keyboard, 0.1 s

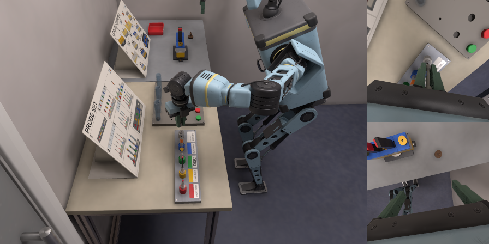R 109 717 1680, 0 100 0, -2 0 100, 110. L -12 858 855, 0 100 1, 90 0 44, 11. Base. Camera 935, 0 70 71, 100 0 0

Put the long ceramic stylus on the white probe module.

L> f4 s1 q2 x11
